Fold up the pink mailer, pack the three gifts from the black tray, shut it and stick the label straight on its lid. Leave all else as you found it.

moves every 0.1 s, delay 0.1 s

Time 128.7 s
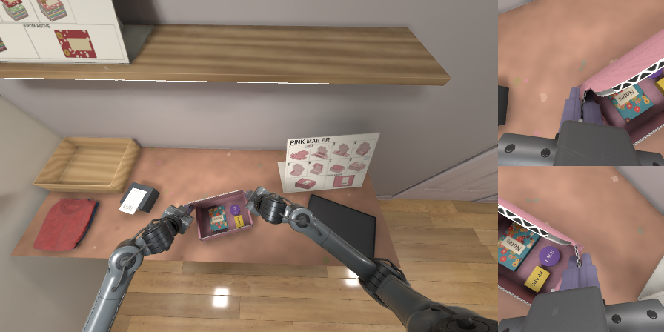C560 R498676317464578551558475578005e592648239 L439677304509578563586526456007e403641189

Re478508472
Re477506474
Re476505475
Re475504477
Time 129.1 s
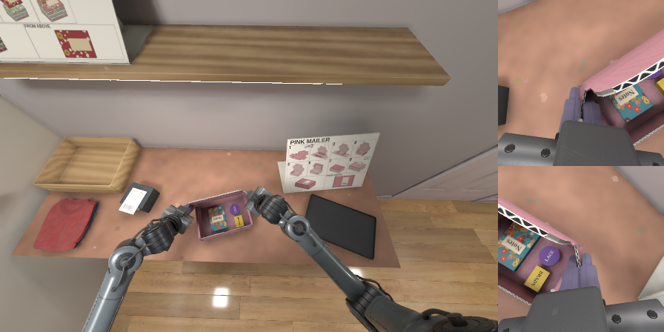C560 R498676317464578551558475578005e580652226 L439677304509577563586526456007e403641189

Re474502478
R501500500500502500500e476500481 L500499500500499500500
R501502498500505501500e492500490 L501500498500495499500
R501503495500509503500 L502502495501491497500
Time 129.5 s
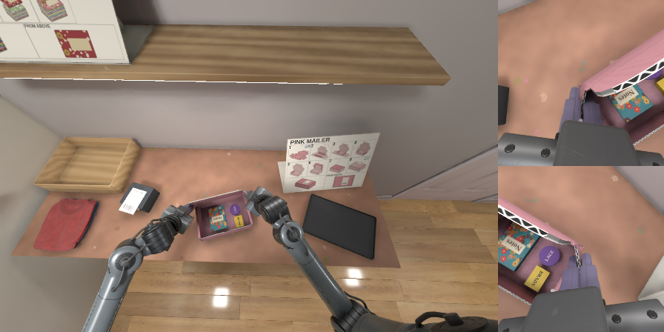C560 R499676317464578552558476577005e568653215 L439677304509577563586525456007e403641189

R500504493499512505500 L504503494501488495500
R499503494499515506500 L504503495501485494500
R498503495498516506500 L504502496501484494500
R498503496498516506500 L504502497501484494500
